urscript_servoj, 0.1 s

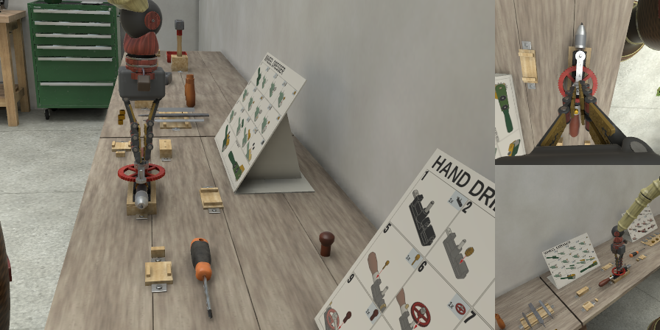R joints -15 7 37 101 2 36 -62, 500 131 887, -2 2 -100, -97 25 2, 6. Torso joints 196. Base. Camera 133 -909 1255, 49 80 -34, 86 -51 4
servoj([-0.2592, 0.1307, 0.6372, 1.7599, 0.0353, 0.6223, -1.0905])
rq_move(244)
set_torso([0.196])
set_base([0.000, 0.000, 0.0000])

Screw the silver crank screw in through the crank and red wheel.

servoj([-0.2605, 0.1347, 0.6332, 1.7618, 0.0309, 0.6242, -0.5528])
rq_move(254)
